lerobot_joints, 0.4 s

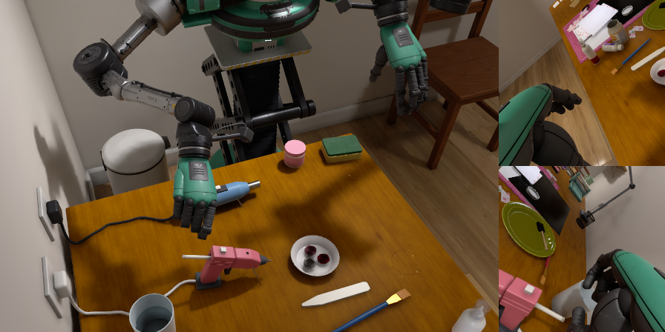R joints 55 61 -42 103 26 -66 39, 632 -373 161, 26 -31 -92, 95 -7 30, 14, tips 17 26 106, 17 68 108, 6 43 74, -10 40 66, -22 39 59. L joints 96 39 -66 113 60 -98 65, 518 82 284, 0 0 -100, -100 0 0, 96, tips 15 12 123, 21 -106 124, 4 -106 125, -13 -107 122, -28 -104 102. Torso joints 206. Camera 1167 -467 873, -66 24 -71, 35 94 0
{"right_j1.pos": 54.9, "right_j2.pos": 60.7, "right_j3.pos": -42.5, "right_j4.pos": 102.6, "right_j5.pos": 25.7, "right_j6.pos": -65.8, "right_j7.pos": 38.6, "right_grip.pos": 15, "right_thumb_x.pos": 17.2, "right_thumb_y.pos": 26.3, "right_thumb_z.pos": 106.1, "right_index_x.pos": 17.1, "right_index_y.pos": 67.8, "right_index_z.pos": 108.0, "right_middle_x.pos": 6.3, "right_middle_y.pos": 43.3, "right_middle_z.pos": 73.9, "right_ring_x.pos": -9.7, "right_ring_y.pos": 40.4, "right_ring_z.pos": 65.8, "right_little_x.pos": -21.7, "right_little_y.pos": 39.2, "right_little_z.pos": 59.1, "left_j1.pos": 96.4, "left_j2.pos": 38.8, "left_j3.pos": -66.2, "left_j4.pos": 112.6, "left_j5.pos": 60.3, "left_j6.pos": -97.8, "left_j7.pos": 65.2, "left_grip.pos": 100, "left_thumb_x.pos": 15.1, "left_thumb_y.pos": 12.0, "left_thumb_z.pos": 123.1, "left_index_x.pos": 21.1, "left_index_y.pos": -105.7, "left_index_z.pos": 124.2, "left_middle_x.pos": 4.0, "left_middle_y.pos": -106.2, "left_middle_z.pos": 125.3, "left_ring_x.pos": -12.5, "left_ring_y.pos": -106.9, "left_ring_z.pos": 121.6, "left_little_x.pos": -28.1, "left_little_y.pos": -104.4, "left_little_z.pos": 102.2, "t1.pos": 206.5}

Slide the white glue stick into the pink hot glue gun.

{"right_j1.pos": 56.6, "right_j2.pos": 61.2, "right_j3.pos": -41.3, "right_j4.pos": 103.3, "right_j5.pos": 28.2, "right_j6.pos": -67.9, "right_j7.pos": 36.7, "right_grip.pos": 15, "right_thumb_x.pos": 17.1, "right_thumb_y.pos": 26.3, "right_thumb_z.pos": 106.0, "right_index_x.pos": 16.9, "right_index_y.pos": 68.0, "right_index_z.pos": 107.2, "right_middle_x.pos": 6.3, "right_middle_y.pos": 43.4, "right_middle_z.pos": 74.6, "right_ring_x.pos": -9.8, "right_ring_y.pos": 40.9, "right_ring_z.pos": 65.3, "right_little_x.pos": -21.5, "right_little_y.pos": 39.1, "right_little_z.pos": 59.1, "left_j1.pos": 96.4, "left_j2.pos": 38.7, "left_j3.pos": -66.2, "left_j4.pos": 112.6, "left_j5.pos": 60.3, "left_j6.pos": -97.8, "left_j7.pos": 65.2, "left_grip.pos": 100, "left_thumb_x.pos": 15.1, "left_thumb_y.pos": 12.0, "left_thumb_z.pos": 123.1, "left_index_x.pos": 21.1, "left_index_y.pos": -105.7, "left_index_z.pos": 124.2, "left_middle_x.pos": 4.0, "left_middle_y.pos": -106.2, "left_middle_z.pos": 125.3, "left_ring_x.pos": -12.5, "left_ring_y.pos": -106.9, "left_ring_z.pos": 121.6, "left_little_x.pos": -28.1, "left_little_y.pos": -104.4, "left_little_z.pos": 102.2, "t1.pos": 206.6}
